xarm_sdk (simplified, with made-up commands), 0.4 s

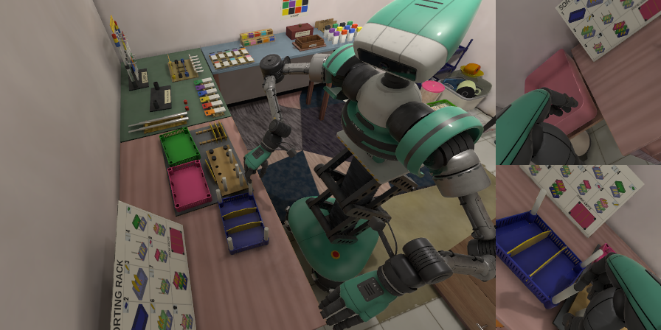R 457 -84 124, 5 2 -100, 98 17 6, 21, tips 15 22 124, 14 72 124, 7 44 74, -10 40 66, -22 39 59. L 423 419 236, 0 -1 -100, -100 1 0, 96, tips 15 12 123, 21 -106 124, 4 -106 125, -13 -107 122, -28 -104 102. Base. Camera 668 486 907, -20 -62 -76, -94 35 -4
right.set_servo_cartesian([456.9, -84.4, 124.1, 176.8, -0.4, 100.1])
right.set_gripper_position(187)
right.move_thumb(15.1, 21.7, 124.3)
right.move_index(14.4, 71.8, 124.0)
right.move_middle(6.7, 43.9, 73.9)
right.move_ring(-10.1, 40.2, 66.3)
right.move_little(-21.7, 39.5, 59.3)
left.set_servo_cartesian([423.4, 418.8, 236.1, 179.9, -0.4, -90.4])
left.set_gripper_position(850)
left.move_thumb(15.0, 12.0, 123.1)
left.move_index(21.1, -105.7, 124.2)
left.move_middle(4.0, -106.2, 125.3)
left.move_ring(-12.5, -106.9, 121.5)
left.move_little(-28.1, -104.4, 102.2)
base.move(0.0, 0.0, 0.0)

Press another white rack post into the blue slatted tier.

right.set_servo_cartesian([454.8, -86.1, 115.2, 179.5, -0.1, 100.0])
right.set_gripper_position(186)
right.move_thumb(15.3, 21.5, 124.3)
right.move_index(15.3, 72.0, 125.9)
right.move_middle(6.7, 43.8, 73.4)
right.move_ring(-10.2, 40.4, 65.6)
right.move_little(-21.2, 39.6, 59.2)
left.set_servo_cartesian([425.9, 418.4, 235.7, 179.8, -0.4, -90.4])
base.move(0.1, 0.2, 0.0)
